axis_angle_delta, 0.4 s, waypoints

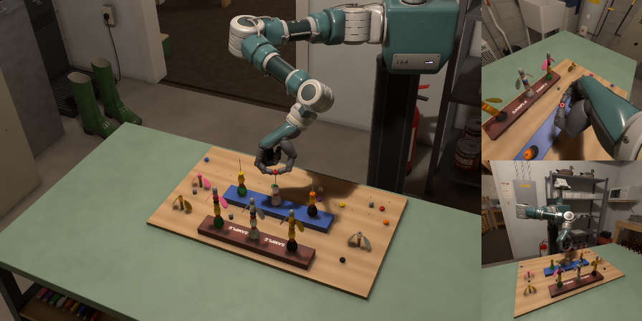R 571 -364 135, 47 5 -88, -1 -100 -6, 2, tips 18 33 106, 18 57 108, 7 43 68, -10 41 60, -21 40 55. Base. Camera 1659 -247 1054, -77 -14 -62, -13 99 -6

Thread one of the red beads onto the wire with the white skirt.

position: 0.0 0.0 -3.2; rotation: -0.60 0.48 -0.64 0.1; gripper: 0.0; thumb: 0.0 0.1 -0.1; index: 0.0 -0.3 -0.2; middle: 0.0 0.0 0.1; ring: 0.0 0.0 0.0; little: 0.0 0.0 0.0
base: 0.0 -0.1 0.0
